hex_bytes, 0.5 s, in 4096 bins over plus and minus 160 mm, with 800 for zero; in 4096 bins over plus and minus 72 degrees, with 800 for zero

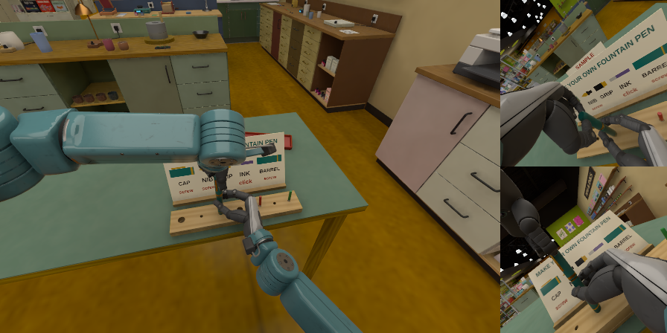R -79 440 339, -90 10 43, 42 -10 90, 10, tips 17 36 125, 22 62 127, 5 60 129. L -83 370 342, -1 100 0, 51 0 -86, 5, tips 18 -32 105, 19 -60 107, 7 -44 71. Base. Head -6 43. Camera 521, 0 68 73, 100 0 0

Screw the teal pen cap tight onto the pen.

800800800800800800FFF80080080080080080080080080080E7F980D7F8802D80FFF7F67F17FD7F68107FE8017FE7C1800800800800800
